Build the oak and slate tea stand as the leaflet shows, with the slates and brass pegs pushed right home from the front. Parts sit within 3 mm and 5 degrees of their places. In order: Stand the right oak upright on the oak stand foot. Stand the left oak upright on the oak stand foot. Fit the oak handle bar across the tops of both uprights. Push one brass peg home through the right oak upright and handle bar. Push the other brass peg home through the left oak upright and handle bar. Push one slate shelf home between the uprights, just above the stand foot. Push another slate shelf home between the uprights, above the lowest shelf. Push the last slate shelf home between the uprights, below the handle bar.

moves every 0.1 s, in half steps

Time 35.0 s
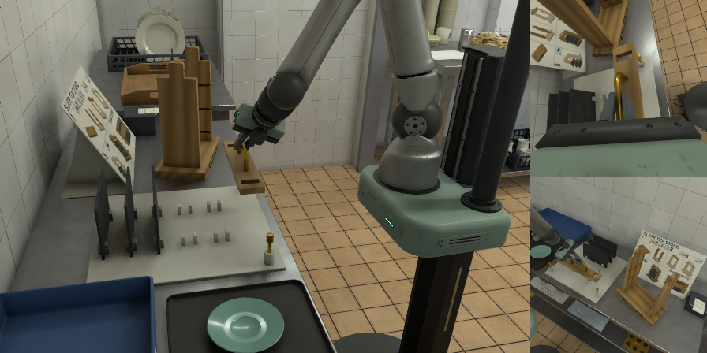C526 R488612517456576548590538521011e565503522

R476414560502502501500
R473418565502504501500
R472422567
R470426570502504500500
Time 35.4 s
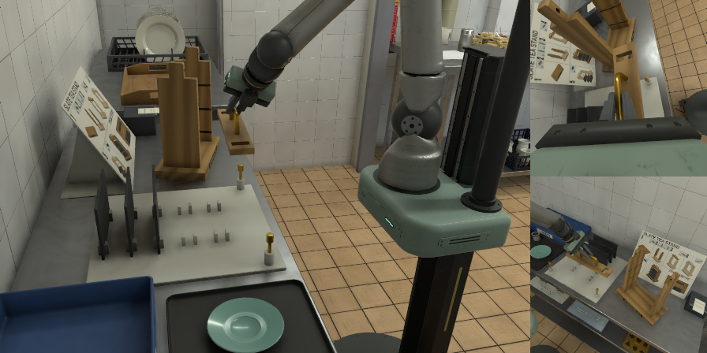C526 R482594531457576549590539519011e580500520

R471428573502504500500
R469432574502504501500
R468434576502504501500
R466436579502506501500
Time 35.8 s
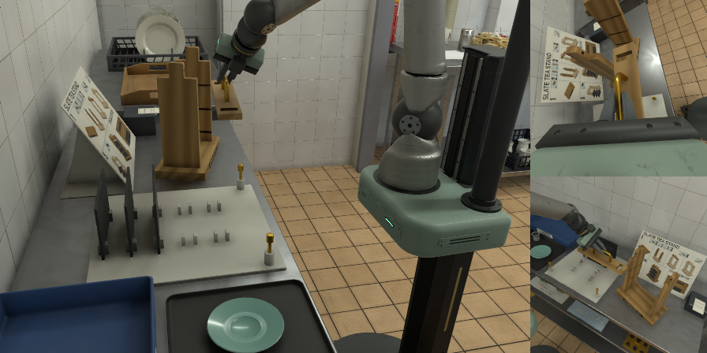C526 R475580548459575552591538516011e583499520

R465438579502506501500
R463442580502506501500
R463444580502506501500
R461448582502506500500e467508539
